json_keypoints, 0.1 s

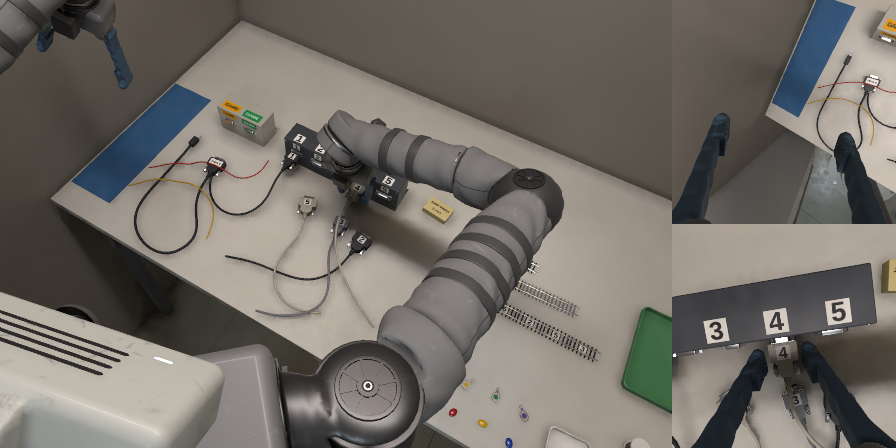R 562 -371 55, 19 -17 -97, -67 -75 0, 42. L 703 90 371, 25 28 -93, -41 -84 -36, 124. Camera -54 -178 977, 50 -12 -86, -20 -98 2
{"right": {"points": [538.7, -350.1, 171.2, 582.2, -347.7, 55.2, 541.2, -393.7, 55.3]}, "left": {"points": [673.0, 56.4, 482.4, 673.2, 29.7, 345.1, 732.8, 149.9, 397.2]}}

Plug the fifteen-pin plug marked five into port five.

{"right": {"points": [539.0, -350.7, 181.2, 582.4, -348.2, 65.2, 541.3, -394.3, 65.2]}, "left": {"points": [673.1, 56.1, 482.4, 673.3, 29.3, 345.1, 733.0, 149.6, 397.2]}}
